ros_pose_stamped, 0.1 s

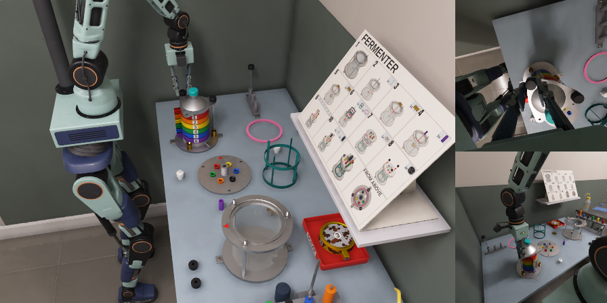R 328 125 206, -1 -1 -100, 100 4 -1, 26. Base. Camera 235 -1203 1065, 15 73 -67, 98 -20 0
pose: {position: {x: 0.3277, y: 0.1252, z: 0.2058}, orientation: {x: -0.694, y: -0.720, z: 0.004, w: 0.000}}
gripper: {position: 0.0261}
base: {forward: 0.0000, left: 0.0000, turn_left: 0.000}

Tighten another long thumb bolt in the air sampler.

pose: {position: {x: 0.3298, y: 0.1281, z: 0.2073}, orientation: {x: -0.803, y: -0.597, z: 0.002, w: -0.001}}
gripper: {position: 0.0000}
base: {forward: 0.0000, left: 0.0001, turn_left: 0.000}
